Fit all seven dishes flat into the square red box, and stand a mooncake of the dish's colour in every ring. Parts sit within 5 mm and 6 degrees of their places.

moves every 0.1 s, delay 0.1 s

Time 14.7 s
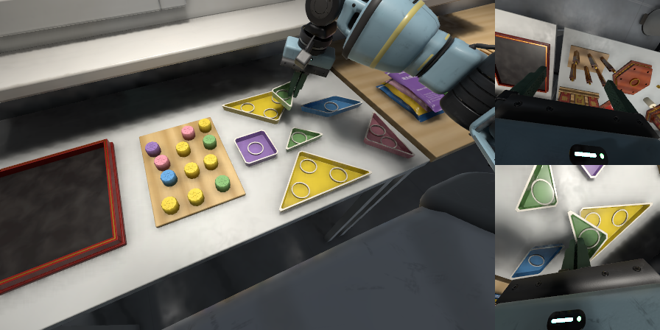C556 R522597374484599503402483512003e588555319 L341541237500600499408500461110e371506170 E477555

R448499463499459500500
R449500463499459500500
R448500462500459501500
R449500463500460501500e462499505
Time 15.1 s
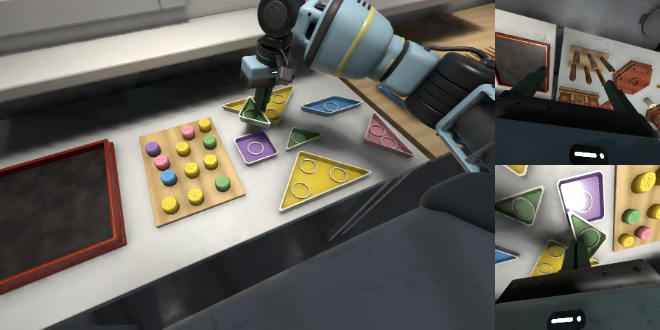C556 R500597357486599493414484452003e575557322 L341541237500600499408500461110e371506170 E477555

R450500463499459500500
R450499464499460500500
R450500464500460500500
R450500464500460500500
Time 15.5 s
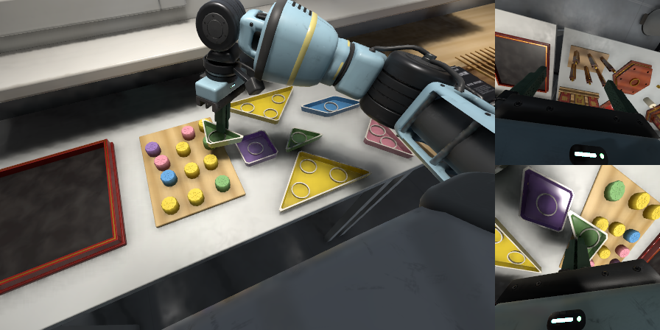C556 R478597341493599485457483411003e557556324 L341541237500600499408500461110e371506170 E477555

R451500464500460500500
R452499466500461501500e447490488
R456500469500464501500
R465499475500471500500
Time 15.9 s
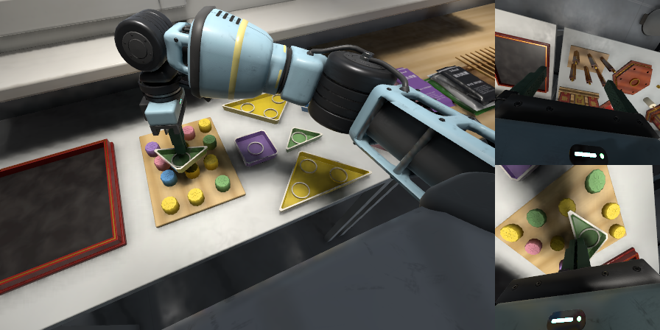C556 R457597326502599484514483402003e533554320 L341541237500600499408500461110e371506170 E477555

R474500482500479500500
R487500491500489500500
hold
hold
